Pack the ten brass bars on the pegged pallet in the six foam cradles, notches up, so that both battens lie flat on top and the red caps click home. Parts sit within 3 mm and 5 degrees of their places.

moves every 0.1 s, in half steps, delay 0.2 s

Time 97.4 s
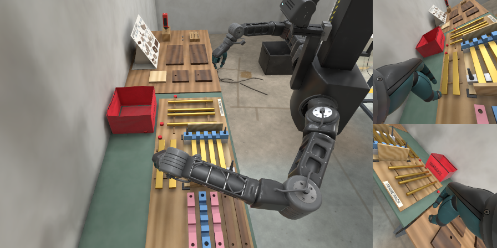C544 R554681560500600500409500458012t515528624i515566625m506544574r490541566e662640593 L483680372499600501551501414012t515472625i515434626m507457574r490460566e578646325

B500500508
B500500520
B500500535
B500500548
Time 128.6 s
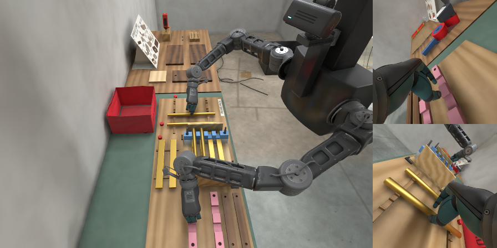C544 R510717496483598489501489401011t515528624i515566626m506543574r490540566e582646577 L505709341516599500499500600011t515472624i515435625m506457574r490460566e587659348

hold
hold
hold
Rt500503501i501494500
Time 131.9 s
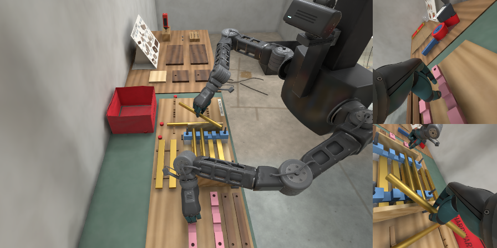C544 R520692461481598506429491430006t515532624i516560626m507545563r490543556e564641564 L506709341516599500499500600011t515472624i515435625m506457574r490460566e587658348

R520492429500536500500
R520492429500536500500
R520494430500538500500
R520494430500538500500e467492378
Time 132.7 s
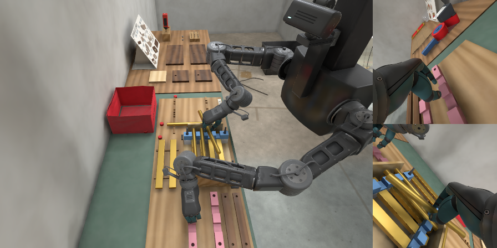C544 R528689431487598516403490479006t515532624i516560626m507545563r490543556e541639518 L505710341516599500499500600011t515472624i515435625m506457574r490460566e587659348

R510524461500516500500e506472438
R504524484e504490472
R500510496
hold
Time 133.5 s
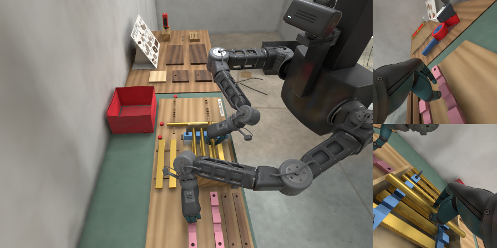C544 R532695417491598518400491499006t515532624i516560626m507545563r490543556e541636497 L505709341516599500499500600011t515472624i515435625m506457574r490460566e587658348

R500532500
R500544500
R500544500
R500534500
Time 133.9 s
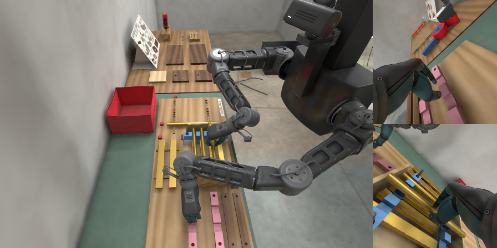C544 R532697417491598518400491499006t515532624i516560626m507545563r490543556e541638496 L505709341516599500499500600011t515472624i515435625m506457574r490460566e587658348

R500526500501500503500
R500518500e500502496
R500510500500500500500e500498500
hold
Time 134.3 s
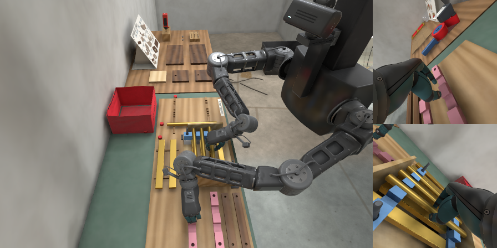C544 R532706418490598519400490499006t515532624i515560626m507545563r490543556e541642495 L505709341516599500499500600011t515472624i515435625m506457574r490460566e587658348

hold
hold
Rt501509497i502491497
R500498500t500503499i500497499
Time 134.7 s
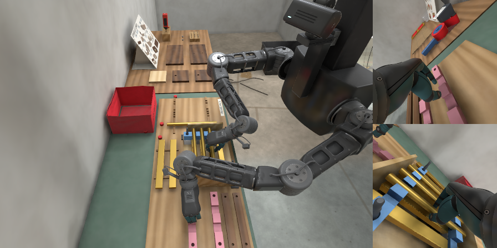C544 R532707417490598519401490499006t515532624i515560626m507545563r490543556e541642495 L505709341516599500499500600011t515472624i515435625m506457574r490460566e587658348

Rt500499500i500501500
R500494500t500497500i499503500
R500482500t500496500i500504500
R499470504500498500500
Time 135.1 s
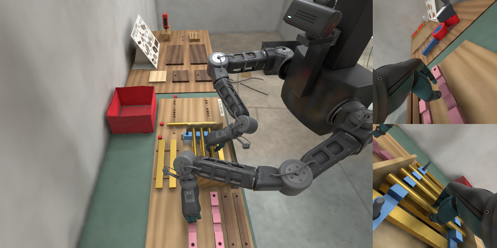C544 R532707418490598519400490499007t515531624i515561626m507545563r490543556e541642495 L505709341516599500499500600011t515472624i515435625m506457574r490460566e587658348

R494460517500484500500t500499500i500503500m500500502r500499502
R487458534500470500500i500501500m500499507r500499505
R482464547500462500500m500499505r500497506
R482474553500462500500m500498505r500498506e504470602
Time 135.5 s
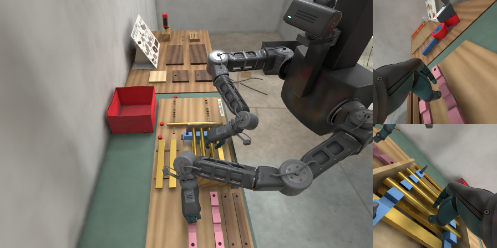C544 R531701419489598518401490494013t515527624i515565626m507545563r490542556e541639499 L506709341516599500499500600011t515472624i515435625m506457574r490460566e587658348

R481482557500462500500m499500506r500499505
R479488556501462498500r500500504
R478492558501462498500
R477494560500462500500m500501502
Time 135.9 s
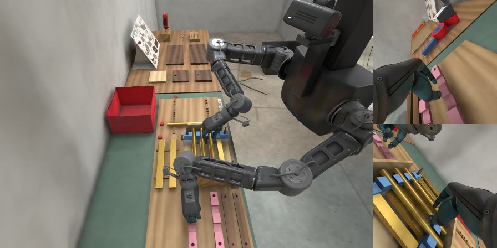C544 R528696428485598515405490470012t515528624i515566626m507543569r490540563e542633520 L505710341516599500499500600011t515472624i515435625m506457574r490460566e587659348

R477496560498462499500
R478496558498462499500e548500595
R478496558500462500500
R477496560500462500500
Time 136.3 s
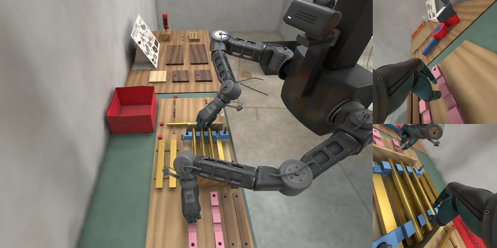C544 R523694442481598509420490441012t515528624i515566626m506544574r490540566e549634543 L505709341516599500499500600011t515472624i515435625m506457574r490460566e587659348

R477498560501462498500
R477498560501462498500
R476500559500462500500
R476504557500462500500
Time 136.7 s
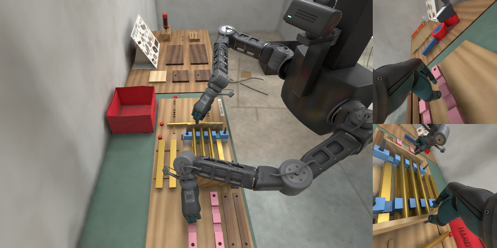C544 R519693453480598504437490423012t515528624i515566626m506544574r490540566e561634561 L505709341516599500499500600011t515472624i515435625m506457574r490460566e587658348

R478512558500462500500
R480522554500460500500
R481534546500460500500
R483542539500462500500
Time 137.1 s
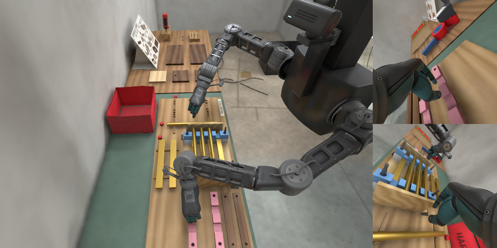C544 R513694467480598497465490407012t515528624i515566626m506544574r490540566e571637570 L505709341516599500499500600011t515472624i515435625m506457574r490460566e587658348

R490552526500464500500
R495558513500468500500
R499552504500480500500
R500538500
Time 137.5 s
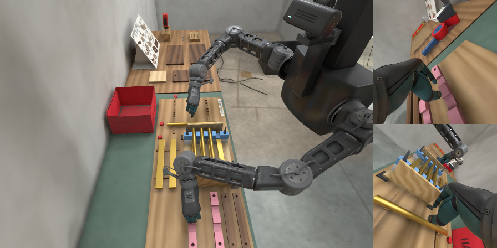C544 R510701475482598492489490401012t515528624i515566626m506544574r490540566e573640572 L505709341516599500499500600011t515472624i515435625m506457574r490460566e587658348

R500520500
hold
hold
hold
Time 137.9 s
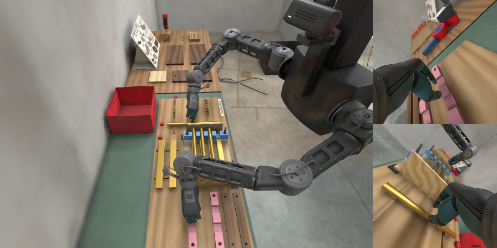C544 R510711476483598489501489401012t515528624i515566626m506544574r490540566e571643570 L505709341516599500499500600011t515472624i515435625m506457574r490460566e587658348

R500512500e496496499
R502524501
R502530501
R500530500
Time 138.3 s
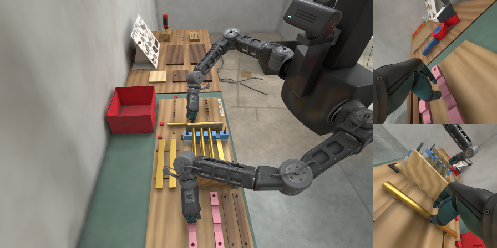C544 R510712476483598489501489401012t515528624i515566626m506544574r490540566e571642570 L505709341516599500499500600011t515472624i515435625m506457574r490460566e587658348

R500526500
R500520500
R500512500
hold
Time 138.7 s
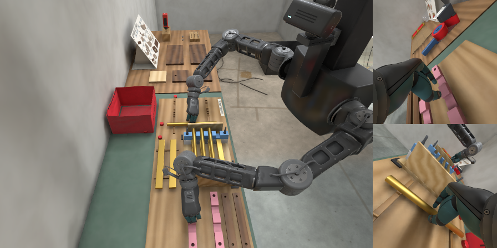C544 R510718476483598490501490401012t515528624i515566626m506544574r490540566e570644569 L505709341516599500499500600011t515472624i515435625m506457574r490460566e587658348

hold
Rt500505500i500494500
hold
Ri500493500
Rt500500499i500497499
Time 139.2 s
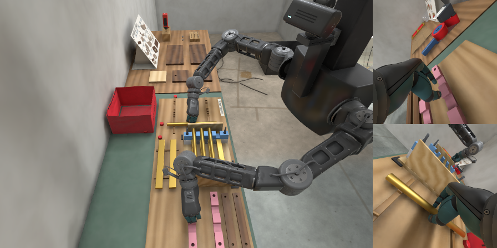C544 R510720476483598490501489401011t515528624i515565626m506544574r490540566e570644569 L505709341516599500499500600011t515472624i515435625m506457574r490460566e587658348

Rt500504499i501493498m500500499
Rt501509497i502490496m500500497r500501498
Rt501513497i502487496r500500497
Rt501512497i502488496m500500497
Rm500500497r500500497
Rm500500497r500500497
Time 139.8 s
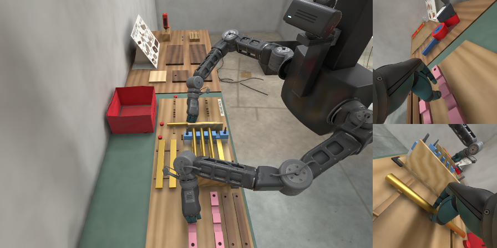C544 R510720476483598489501489401006t515531624i516560625m506544572r490540564e570644569 L505709341516599500499500600011t515472624i515435625m506457574r490460566e587658348

Rm500500497
R500496500m500500497r500500497
R500486500
R500468500m500500497r500501497
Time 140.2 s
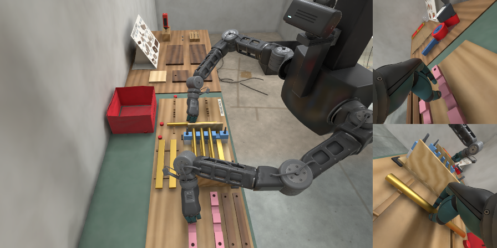C544 R510720476483598490501489401006t515532624i516561626m506544569r490540561e570644569 L505709341516599500499500600011t515472624i515435625m506457574r490460566e587658348

R500442500
R500422500500504500500
R499420497500518500500m500500497r500501499
R501428496500530500500e520476514
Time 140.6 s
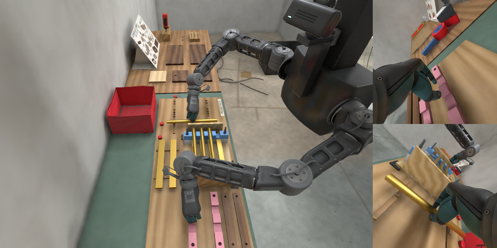C544 R510713476483598489501489401006t515532624i516560626m506544565r490541557e571643570 L506709341516599500499500600011t515472624i515435625m506457574r490460566e587658348

R506434489500536500500e515476510
R509436482500538500500r499501499
R515442471500538500500
R521450461500538500500
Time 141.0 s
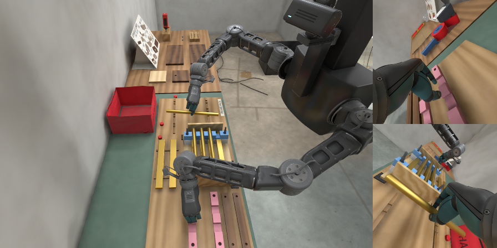C544 R511697475481598493482490402006t515532624i516560626m506545563r490542557e575638573 L505709341516599500499500600011t515472624i515435625m506457574r490460566e587658348

R526464452500538500500
R529476445500538500500
R533488442500538500500
R533496442500538500500e449472447
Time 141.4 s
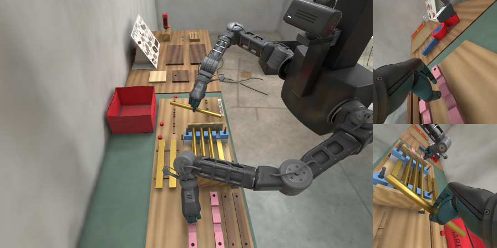C544 R515687468480598499455490411006t515532624i516560626m506544563r489543556e572635571 L506709341516599500499500600011t515472624i515435625m506457574r490460566e587658348

R531504441498538499500
R531506441498538499500
R533508440500538500500
R533508440500538500500
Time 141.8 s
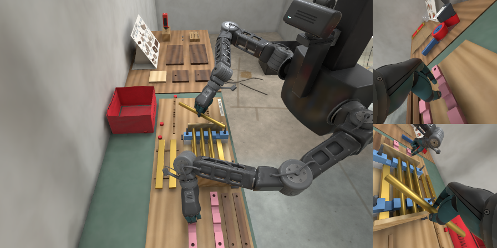C544 R521686455480598505432490427006t515532624i516560626m506544563r489543556e562630560 L506710341516599500499500600011t515472624i515435625m506457574r490460566e587659348

R531508439500538500500
R531508441500538500500e455484391
R533508442500536500500e465486389
R533508442500538500500e473494385
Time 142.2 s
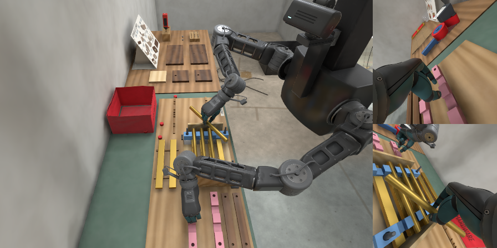C544 R528687444482598510416490446006t515532624i516560626m506544563r489543556e549627540 L505709341516599500499500600011t515472624i515435625m506457574r490460566e587659348

R533510442500538500500e480504382
R531512441500536500500e489508387
R530514443500536500500e497514388
R530516447500534500500e507502396
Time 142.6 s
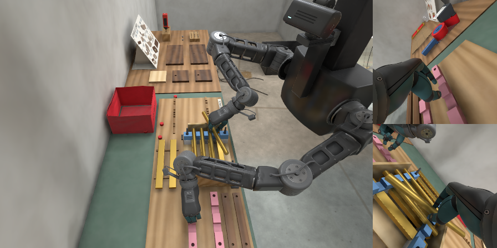C544 R535690430486598515404490475006t515532624i516560626m506544563r489543556e543626515 L506709341516599500499500600011t515472624i515435625m506457574r490460566e587658348

R524516460500522500500e511490425
R514516475e507494458
Re504494482
R501502498
